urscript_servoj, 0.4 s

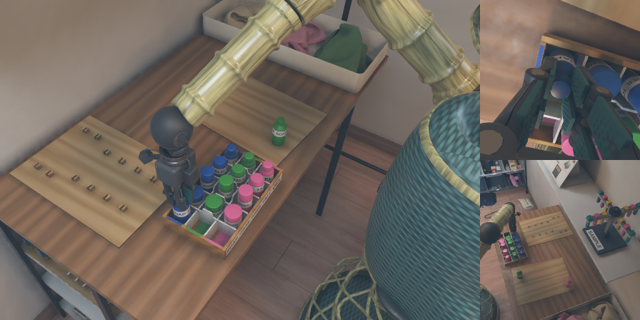R joints 135 -17 59 89 -37 -58 67, 550 364 914, 0 -1 -100, 16 -99 1, 19. Torso joints 497. Camera 58 753 1726, 42 -53 -74, -76 -65 3
servoj([2.3543, -0.2967, 1.0269, 1.5563, -0.6391, -1.0128, 1.1731])
rq_move(212)
set_torso([0.497])

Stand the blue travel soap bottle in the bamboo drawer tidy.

servoj([2.3254, -0.2908, 1.0377, 1.5591, -0.6811, -1.0140, 1.2001])
rq_move(221)
